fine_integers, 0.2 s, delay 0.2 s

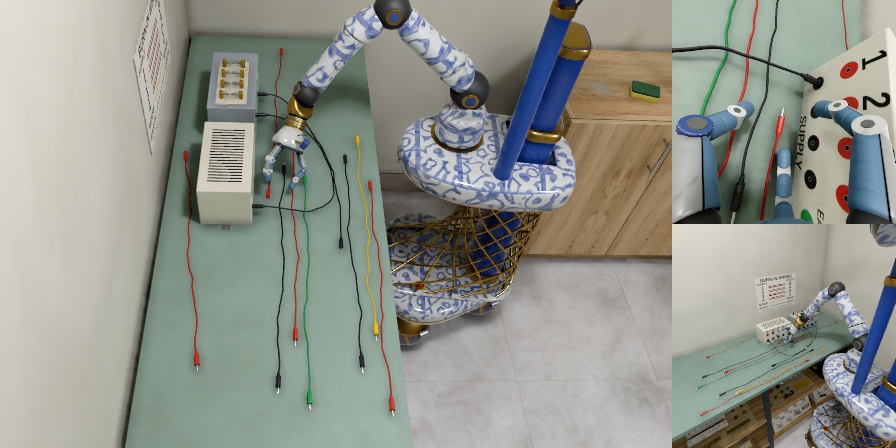R 580 231 56, 24 69 -69, 97 -15 20, 76, tips 0 -46 147, 40 23 147, -40 23 147. Base. Camera 438 1528 1397, -2 -65 -76, -100 -6 7
57973,23124,5628,-18913,-17738,-9941,7636,0,-4610,14670,4026,2308,14665,-3992,2292,14684,0,0,0

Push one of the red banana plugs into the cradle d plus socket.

58108,23201,3328,-18886,-17760,-9944,7615,0,-4635,14643,3976,2297,14668,-3985,2291,14690,24,-1,1
